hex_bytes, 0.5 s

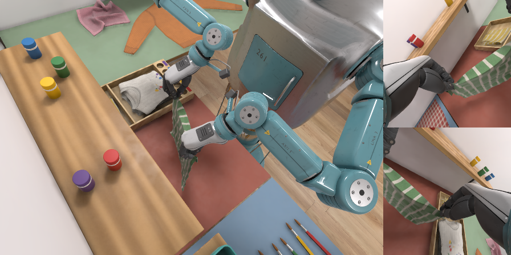R 15 591 477, -3 100 -2, -96 -3 -29, 0, tips 15 40 125, 22 49 125, 6 50 126. L 67 593 279, -3 100 -1, 96 3 28, 0, tips 14 -40 125, 22 -51 126, 5 -51 126. Base. Camera 866, 10 85 52, 99 -11 0

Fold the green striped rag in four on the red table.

79E5028C5A317FC8B5FFF80080080080080080080080080083AAB28C15C27FF8A1FFF800800800800800800800800800800800800
